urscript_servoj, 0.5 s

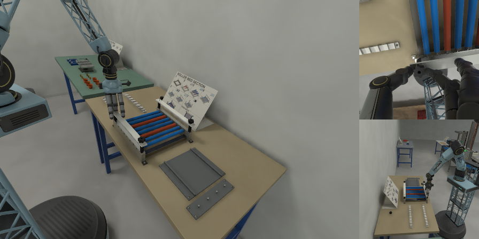R joints -26 37 -44 134 58 30 59, 507 -89 1002, 0 0 -100, -56 -83 -1, 26, tips 0 -26 175, 30 95 176, 0 23 178, -30 101 174. Torso joints 650. Base. Camera -107 -816 1519, 76 37 -53, 49 -87 10
servoj([-0.4601, 0.6512, -0.7609, 2.3409, 1.0150, 0.5203, 1.0315])
rq_move(212)
set_thumb([0.000, -0.026, 0.175])
set_index([0.030, 0.095, 0.176])
set_middle([0.000, 0.023, 0.178])
set_ring([-0.030, 0.101, 0.174])
set_torso([0.650])
set_base([0.000, 0.000, 0.0000])

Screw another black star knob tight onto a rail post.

servoj([-0.5592, 0.7074, -0.8709, 2.3497, 1.1104, 0.5899, 1.5502])
rq_move(244)
set_thumb([0.000, -0.007, 0.167])
set_middle([0.000, -0.013, 0.161])
set_ring([-0.030, 0.107, 0.171])
set_base([0.000, 0.000, -0.0010])
